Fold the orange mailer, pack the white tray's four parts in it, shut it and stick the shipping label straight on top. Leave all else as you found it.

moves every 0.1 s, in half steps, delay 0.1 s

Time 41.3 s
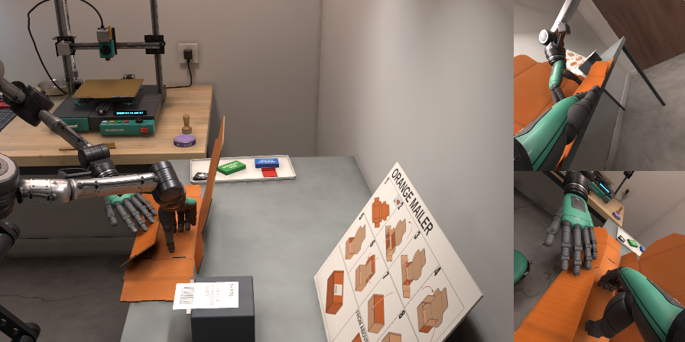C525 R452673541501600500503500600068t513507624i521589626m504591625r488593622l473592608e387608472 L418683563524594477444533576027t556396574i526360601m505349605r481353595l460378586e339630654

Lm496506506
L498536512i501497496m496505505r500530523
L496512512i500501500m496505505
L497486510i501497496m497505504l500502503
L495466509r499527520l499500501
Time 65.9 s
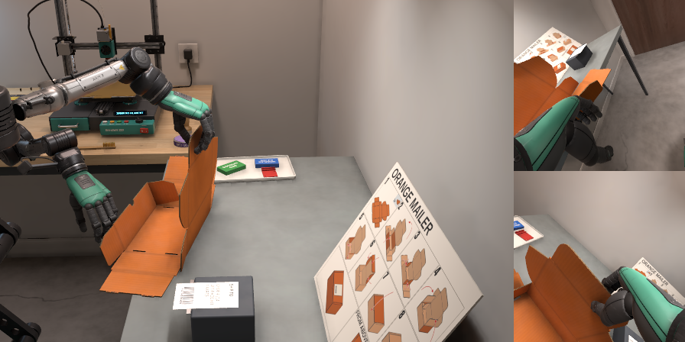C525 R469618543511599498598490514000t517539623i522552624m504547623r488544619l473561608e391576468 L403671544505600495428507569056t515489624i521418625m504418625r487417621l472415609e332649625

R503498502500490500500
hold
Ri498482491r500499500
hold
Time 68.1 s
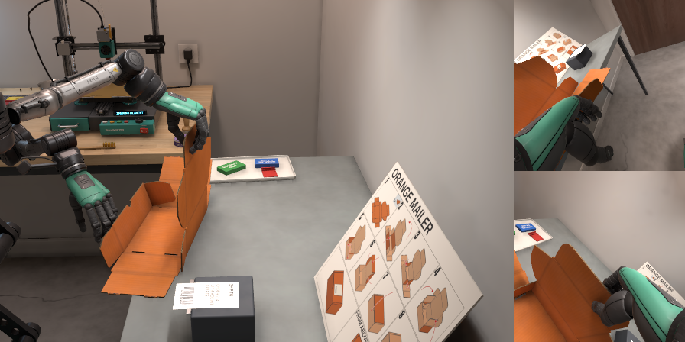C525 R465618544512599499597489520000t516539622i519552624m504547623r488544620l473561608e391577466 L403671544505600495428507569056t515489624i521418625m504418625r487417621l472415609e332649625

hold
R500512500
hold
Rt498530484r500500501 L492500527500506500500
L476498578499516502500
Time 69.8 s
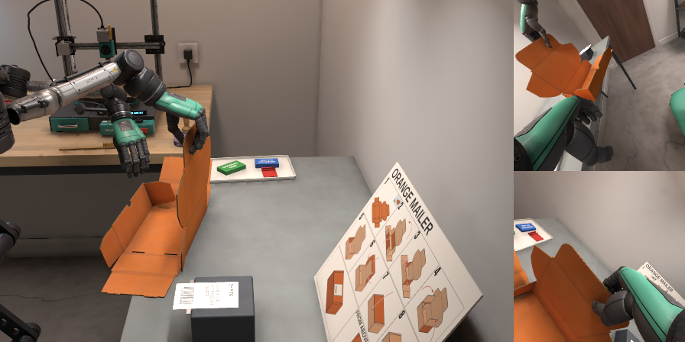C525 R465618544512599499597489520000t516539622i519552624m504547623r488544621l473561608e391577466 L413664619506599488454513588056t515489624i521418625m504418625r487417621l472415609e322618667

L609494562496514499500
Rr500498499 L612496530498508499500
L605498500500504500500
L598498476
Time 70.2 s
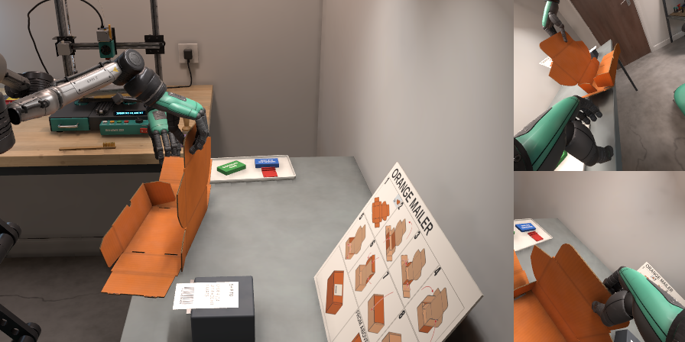C525 R465618544512599499597489520000t515539622i519552624m503547623r488544620l473561608e391577466 L435663632506598483463518591056t515489624i521418625m504418625r487417621l472415609e344621660

Rr501500500 L572488458
L534472445
L503460438
Rt497529484r500498499 L490454436
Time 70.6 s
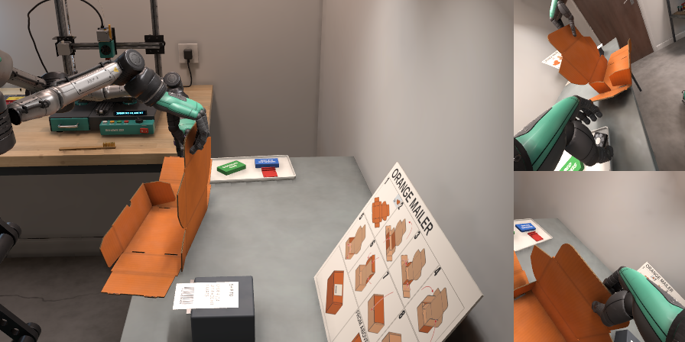C525 R465618544512599499597489520000t515539622i519552624m503547623r489544620l473561608e391577466 L449659625506598483464518592056t515489624i521418625m504418625r487417621l472415609e359620651

L488460429504498501500
L488468419510498503500
L486478412512498504500i501499500
L483480412510494503500
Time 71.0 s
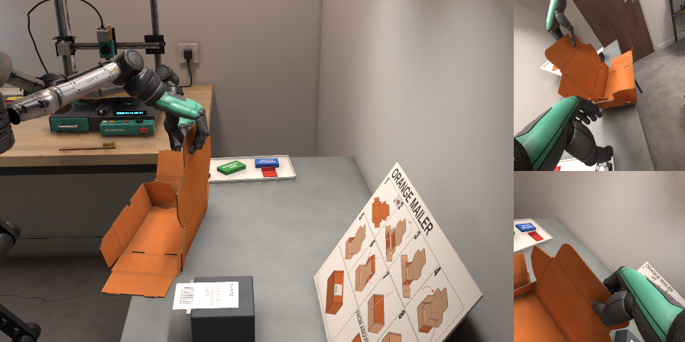C525 R465618544512599499597489520000t515539622i519552624m504547623r488544620l473561608e391577466 L446650608505599488463513592056t515489624i521418625m504418625r487417621l472415609e358621651

L472486419504490501500
L459490429498484499500
L451500440491478495500
L444508445483474492500
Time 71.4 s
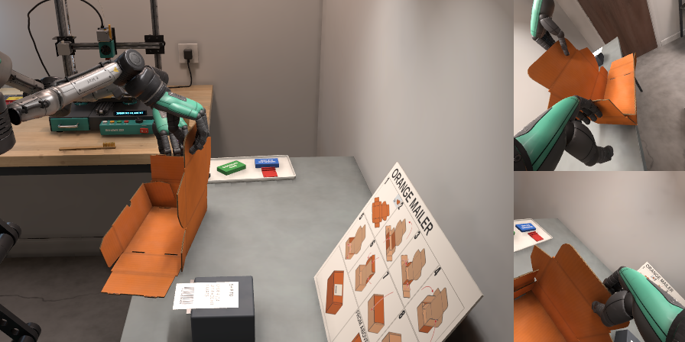C525 R465618544512599499597489520000t515539622i519552624m504547623r488544620l473561608e391577466 L441648594505600491456510589056t515489624i521418625m504418625r487417621l472415609e356623650

L443520449480476489500e424526524
L445530451482482488500
Rt497530484i500484492r501496498 L455542457477488484500i501496500
R501510498 L468552467468494479500
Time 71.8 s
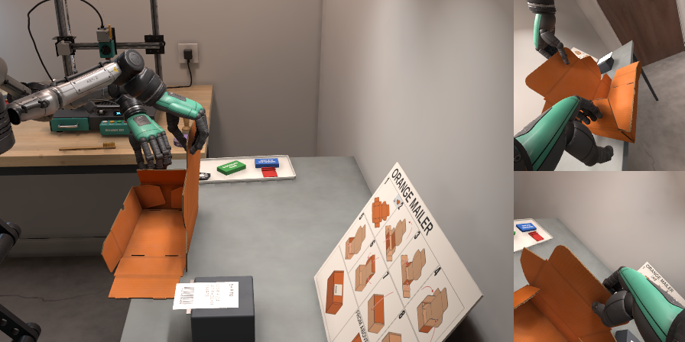C525 R465618544511599499597489520000t514538622i520551624m503548623r488546621l473561608e391577466 L429651582516597479443526578055t515489624i521420625m504418625r487417621l472415609e338630655

Ri499486493r501495497 L482548481472496480500i501497500
Ri497487494 L493532492485498490500
R501512498
Ri500485493r501494497
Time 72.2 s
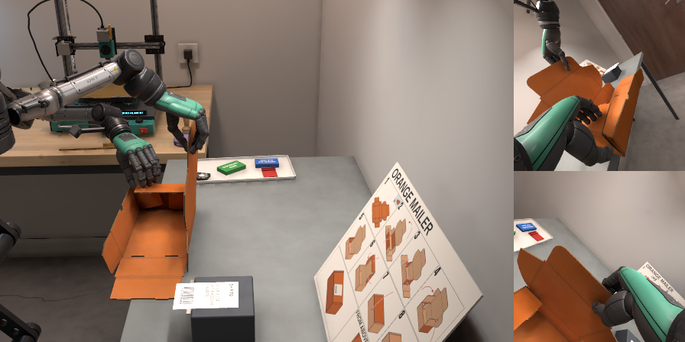C525 R465618544511599499597489520000t514538622i518551624m503548623r488546621l473561608e391577466 L426657578527589465445545570057t515489624i521416625m504418625r487417621l472415609e329633654

Ri502484492 Li500501501
L496504499502498501500i500501500
L484494500503492502500i499502500
L473492496503486502500
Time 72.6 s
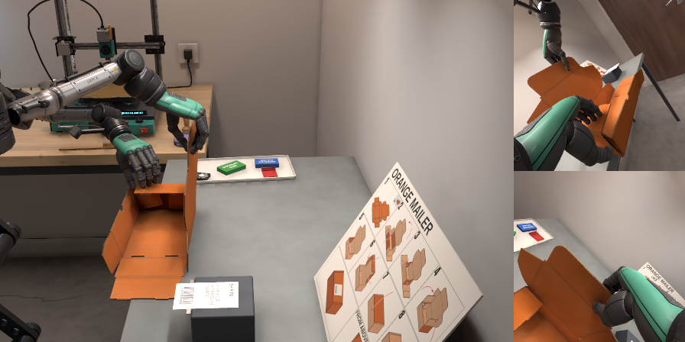C525 R465618544511599499597489521000t514538622i519551624m503548623r487546621l472561608e391577466 L425657578528589465444545570057t515489624i521416626m504417625r487417621l472415609e328633654

L466496488506480502500
L472506478504482501500i500503500
L488514470500490500500i501503500
L501516473498496499500
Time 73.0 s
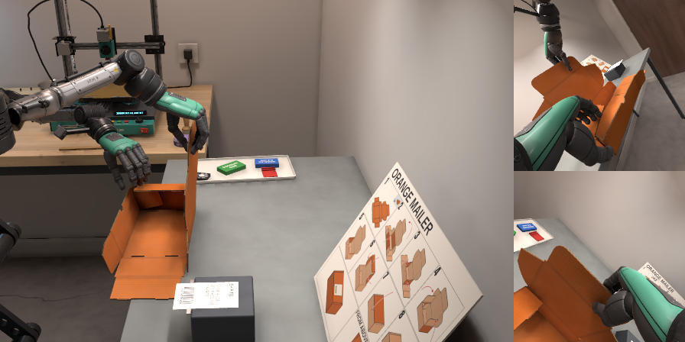C525 R465618544511599499597489521000t514538622i518551624m503548623r487546621l472561608e391577466 L419656575531590470436543563056t515489624i520418625m504418625r487417621l472415609e321636652

Li501500500
Rt497529485m502489494 Li500499500
hold
R500512497
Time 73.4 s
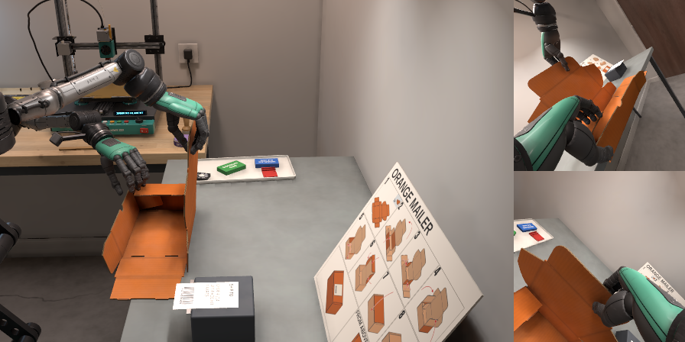C525 R465618544511599499597489521000t514538622i518551624m503548624r487546621l472561608e391577466 L419657573532590469435545562056t515489624i521418625m504418625r487417621l472415609e321637650

L513506500
L528508500
Ri501485493r502493496 L541510500505500507500
L544514499512500514500
Ri499487494 L538522494523500523500m500500501
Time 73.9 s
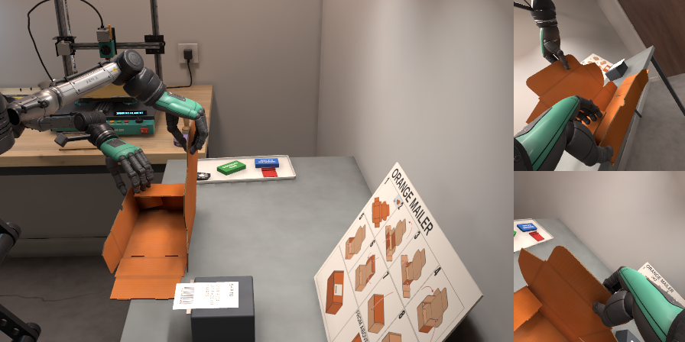C525 R465618544512599499597489521000t514538622i521551624m503548624r487546621l472561608e391577466 L423658573531590470435543563056t515489624i521418625m504418625r487417621l472415609e325638649

Rt496531484i494492496m502491494r502495497 L529534492535498536500
L518532494535496536500
Rt497530485i498487494m502490494r502494496 L510528500t498497500i500501500m499500501r500502501l500502500
R507514498t498528486i499485493r502493495 L505530504509500515500t498491500i500503500m499501501r500507501l500506500
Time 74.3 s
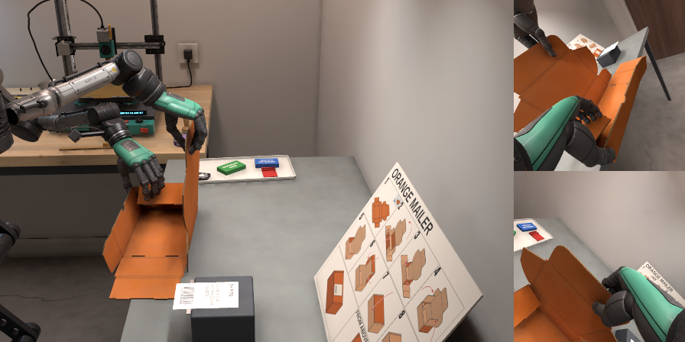C525 R464618544512599499597489520000t514539622i521553624m502549624r487546620l472561608e391577466 L428660571514598489428517567060t517493624i521418625m505417624r488416621l472415609e341638643

L503530505504500511500t499484499i500507500m500503501
R507514501 Lt499478498i500509499m500505500
Rr503492496 Lt499480498i500506499
L501526506496500505500t498486499i499500500m500503501
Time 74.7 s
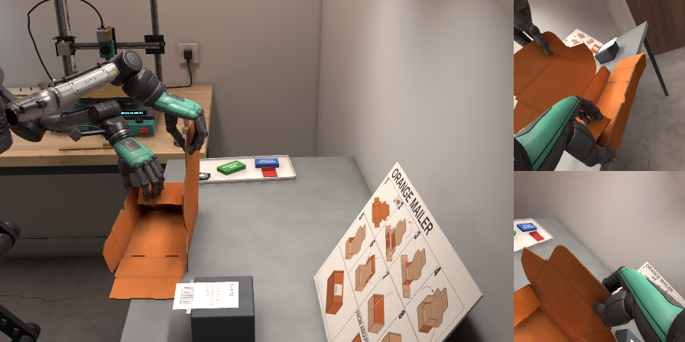C525 R464618544512599499597489520000t514539622i520552624m505549624r487545620l472561608e391578466 L428660571514598490428517568054t518491625i521426625m504417624r488416621l472421609e341638643

L493516509483502492500t498490500i500496501
Rt498528486r501493495 L487506513472504480500t498493500i500495501m500502501
L483494512467506471500t497497500i500496500
L483484509465506467500t498497500i500501500m500504500l500501500
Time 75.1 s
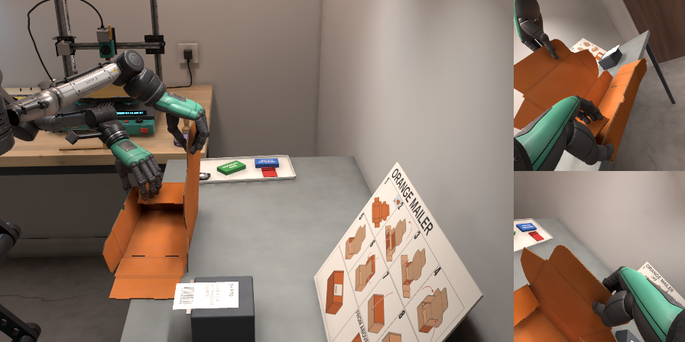C525 R465618544512599499597489520000t514539622i520552624m505549624r490546620l473561608e391578466 L426660572523595479431531566050t517486625i521423625m504418625r488418622l472421609e333639646

Rr499494495 L481478508463506466500i500502500r500501500l500504500
L491482508471502472500t500501500i500497500m500499500r500495500l500494500
R500512500 L508492509t499503500i500496500m500499500r500497500l500495500
L521500506495500496500t499505500i500495500m500497500r500496500l500494500
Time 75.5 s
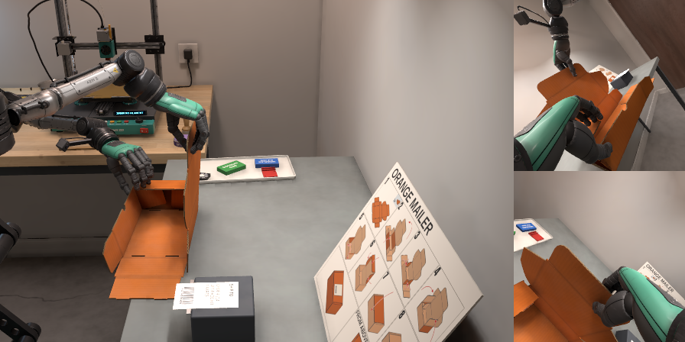C525 R465618544512599499597489520000t514539622i520552624m505549624r489546619l473561608e391578466 L424656573543579457445561557049t516484625i521421625m504420625r488420622l472419610e321634654

L520502503m499498500
Rt500528486r501495496 L512502502t500503500m499498500
hold
hold
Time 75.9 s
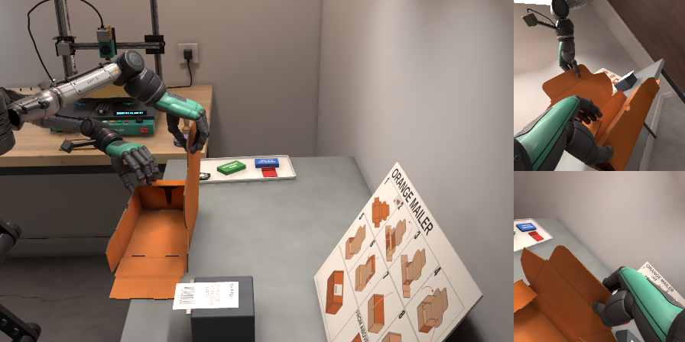C525 R465618544511599499597489520000t514539622i520552624m505549624r489546618l473561608e391578466 L427656574543579456445562556056t515489625i521418625m504417625r488417622l472415610e323634654

L506502502
L509502502t499500500
Rm500488493r500496497 L509502502t499499500m501500500
hold
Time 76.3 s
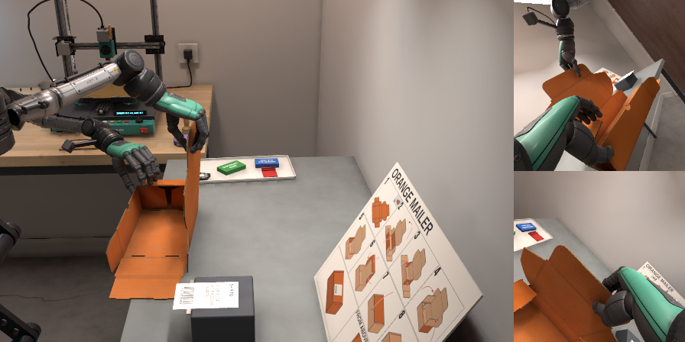C525 R465618544512599499597489520000t514539622i520552624m505549624r489547618l473561608e391578466 L427656574543579456445562556057t516489625i521418625m503417625r488417622l472415610e324634654

Lm501501500
Lm500501500
Lt499500499
hold
Lt498500499m500502500
hold
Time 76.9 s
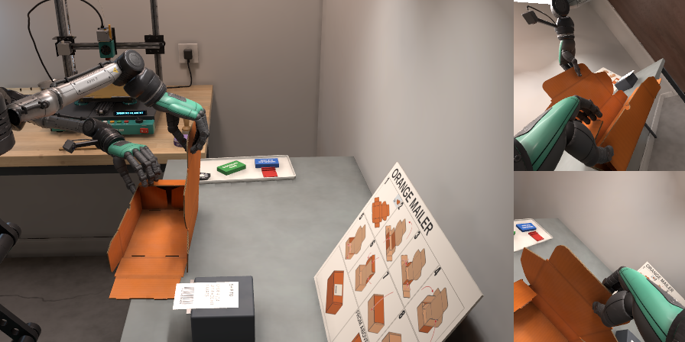C525 R465618544512599499597489520000t514539622i520552624m504549624r488547618l473561608e391578466 L428656574543579456445562556056t516489624i521418625m504417625r488417622l472415610e324634654

Lt498499500
Rt501528486r501497498
hold
hold
L508506499508500509500t499499501m499501500
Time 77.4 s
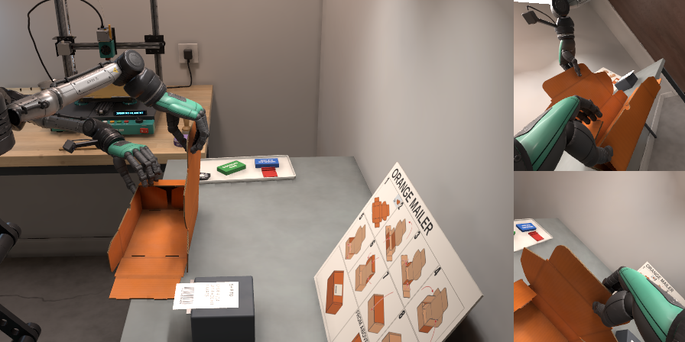C525 R465618544512599499597489520000t514539622i520552624m504549624r489547618l473561608e391577466 L428656574543579456445562556056t515489624i521418625m504417625r488417622l472415610e324634654

L514510498518500519500
L517512495524498524500
L512514494527498524500m500501500
L511516493526498526500
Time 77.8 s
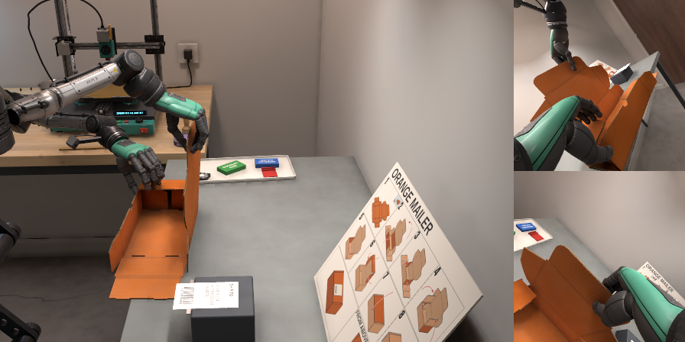C525 R465618544512599499597489520000t514539622i520552624m504549624r489547618l473561608e391578466 L429658574535587464439550562055t515488625i521418625m503418625r488417622l472415610e329636652

L509518495526498526500
L509518495526498526500
Rt502528487i499485493r500498499 L508524496524498524500t499499499m500500501
L507526498518498519500
